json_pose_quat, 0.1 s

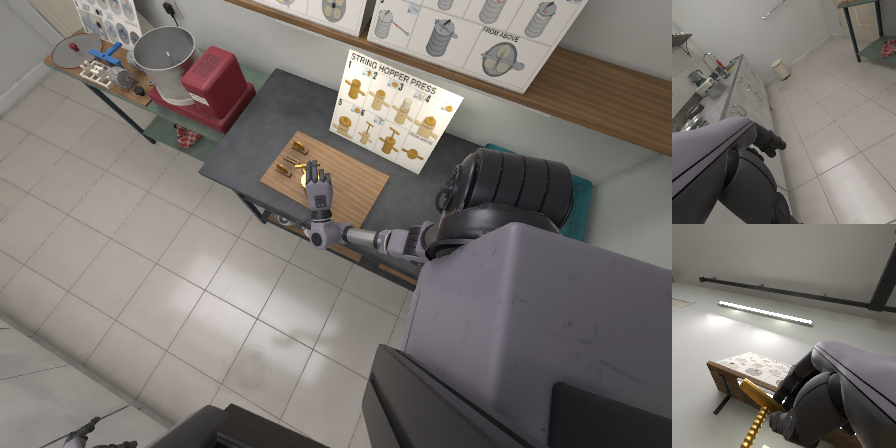R 388 -411 210, 41 -90 -11, 8 -9 99, 7, tips 15 35 124, 21 58 126, 5 57 126, -12 43 56, -28 40 51. L 593 424 151, 0 0 -100, -100 0 0, 96, tips 15 12 123, 26 -105 124, 5 -106 125, -16 -106 122, -40 -102 103. Base. Camera 178 -49 892, 11 -29 -95, -94 -34 0
{"right": {"position": [0.388, -0.411, 0.210], "rotation": [0.653, 0.726, 0.174, 0.129], "gripper": 0.007, "thumb": [0.015, 0.035, 0.124], "index": [0.021, 0.058, 0.126], "middle": [0.005, 0.057, 0.126], "ring": [-0.012, 0.043, 0.056], "little": [-0.028, 0.040, 0.051]}, "left": {"position": [0.593, 0.424, 0.151], "rotation": [0.000, -0.707, 0.707, 0.000], "gripper": 0.096, "thumb": [0.015, 0.012, 0.123], "index": [0.026, -0.105, 0.124], "middle": [0.005, -0.106, 0.125], "ring": [-0.016, -0.106, 0.122], "little": [-0.040, -0.102, 0.103]}, "base": [0.000, 0.000, 0.000]}

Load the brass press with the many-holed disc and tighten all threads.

{"right": {"position": [0.388, -0.411, 0.209], "rotation": [0.651, 0.727, 0.175, 0.127], "gripper": 0.000, "thumb": [0.015, 0.036, 0.123], "index": [0.021, 0.056, 0.125], "middle": [0.005, 0.055, 0.125]}, "left": {"position": [0.593, 0.425, 0.151]}}
